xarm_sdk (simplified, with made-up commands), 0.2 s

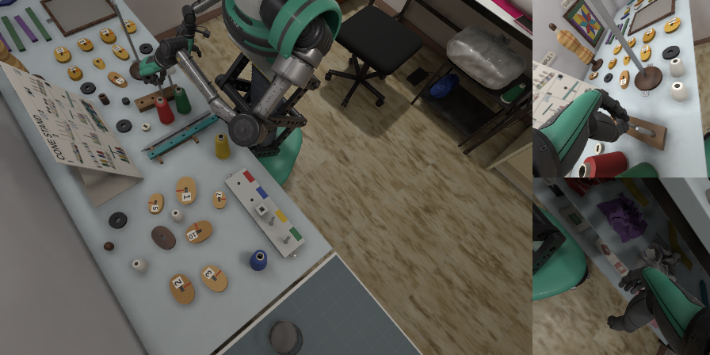R 114 -367 624, -34 -8 -94, 91 25 -35, 60, tips 15 9 124, 21 84 125, 4 85 125, -12 85 122, -28 86 109. L 364 -148 851, 1 0 -100, -63 78 0, 0, tips 16 -40 124, 24 -53 125, 6 -57 125, -9 -40 63, -21 -39 57. Base. Camera 566 634 1698, -30 -28 -91, -79 61 7
right.set_servo_cartesian([114.3, -367.5, 624.2, -159.7, -0.5, 104.9])
right.set_gripper_position(533)
right.move_thumb(15.1, 9.3, 124.5)
right.move_index(21.0, 84.3, 125.5)
right.move_middle(4.1, 84.6, 125.4)
right.move_ring(-12.4, 85.0, 121.7)
right.move_little(-27.9, 86.4, 109.1)
left.set_servo_cartesian([364.0, -147.9, 850.8, -179.7, 0.3, -141.3])
left.set_gripper_position(0)
left.move_thumb(15.5, -40.2, 124.0)
left.move_index(23.8, -53.0, 125.1)
left.move_middle(6.0, -56.6, 125.2)
left.move_ring(-9.4, -40.3, 63.3)
left.move_little(-20.9, -39.1, 57.0)
base.move(0.0, 0.0, 0.0)

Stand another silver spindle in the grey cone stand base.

right.set_servo_cartesian([114.3, -367.4, 624.3, -159.7, -0.5, 104.9])
right.set_gripper_position(532)
right.move_thumb(15.2, 9.8, 124.5)
right.move_index(21.0, 84.9, 125.5)
right.move_middle(4.0, 84.6, 125.3)
right.move_ring(-12.4, 84.5, 121.7)
left.set_servo_cartesian([364.1, -148.0, 864.5, -179.7, 0.3, -141.3])
left.move_thumb(15.4, -44.6, 123.1)
left.move_index(22.7, -49.7, 124.4)
left.move_middle(6.5, -51.8, 124.2)
left.move_ring(-9.5, -40.4, 60.8)
left.move_little(-20.9, -39.1, 55.0)
base.move(0.1, -0.1, 0.0)
